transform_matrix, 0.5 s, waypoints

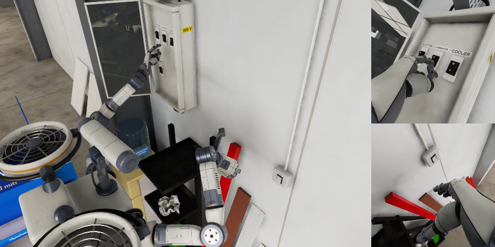R 498 -144 1584, 38 67 -63, 56 -71 -42, 96, tips 15 -12 123, 21 106 124, 4 106 125, -13 107 122, -28 104 102. L 592 440 1840, 99 -7 -8, -10 -82 -57, 0, tips 33 -78 94, 29 -110 121, 6 -40 64, -10 -38 59, -22 -37 55. Camera -107 -783 2412, 45 68 -58, 81 -58 -5
right matrix: 0.733 0.561 0.385 0.498 0.193 -0.714 0.674 -0.144 0.653 -0.419 -0.631 1.584; gripper: 0.096; thumb: 0.015 -0.012 0.123; index: 0.021 0.106 0.124; middle: 0.004 0.106 0.125; ring: -0.013 0.107 0.122; little: -0.028 0.104 0.102
left matrix: 0.023 -0.100 0.995 0.592 -0.575 -0.815 -0.069 0.440 0.818 -0.570 -0.076 1.840; gripper: 0.000; thumb: 0.033 -0.078 0.094; index: 0.029 -0.110 0.121; middle: 0.006 -0.040 0.064; ring: -0.010 -0.038 0.059; little: -0.022 -0.037 0.055

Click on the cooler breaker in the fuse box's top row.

right matrix: 0.733 0.561 0.385 0.498 0.192 -0.714 0.674 -0.144 0.652 -0.420 -0.631 1.584
left matrix: 0.024 -0.102 0.995 0.621 -0.575 -0.815 -0.070 0.409 0.818 -0.570 -0.078 1.839; thumb: 0.033 -0.078 0.095
